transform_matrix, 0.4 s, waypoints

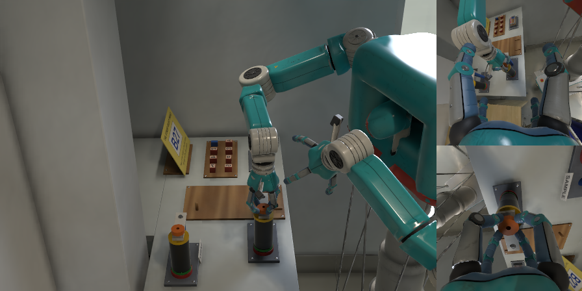R 416 -107 156, -1 -2 -100, 26 -97 1, 31, tips 0 -22 122, 20 0 122, 0 23 123, -24 0 124. L 359 53 376, -5 -78 -63, -95 -16 27, 126, tips 0 73 123, 73 0 123, 0 -73 123, -73 0 123. Base. Camera 903 1018 1091, -26 -82 -51, -94 33 -4
right matrix: 0.965 0.262 -0.010 0.416 0.262 -0.965 -0.016 -0.107 -0.014 0.013 -1.000 0.156; gripper: 0.031; thumb: 0.000 -0.022 0.122; index: 0.020 0.000 0.122; middle: 0.000 0.023 0.123; ring: -0.024 0.000 0.124
left matrix: 0.312 -0.949 -0.052 0.359 -0.611 -0.158 -0.775 0.053 0.727 0.274 -0.629 0.376; gripper: 0.126; thumb: 0.000 0.073 0.123; index: 0.073 0.000 0.123; middle: 0.000 -0.073 0.123; ring: -0.073 0.000 0.123
base: 0.000 0.000 0.000

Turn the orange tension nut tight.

right matrix: 0.966 0.258 -0.009 0.416 0.257 -0.966 -0.014 -0.106 -0.013 0.012 -1.000 0.162; gripper: 0.050; thumb: 0.000 -0.034 0.122; index: 0.034 0.000 0.123; middle: 0.000 0.035 0.122; ring: -0.036 0.000 0.123
left matrix: 0.311 -0.949 -0.052 0.359 -0.611 -0.158 -0.775 0.053 0.728 0.273 -0.629 0.376
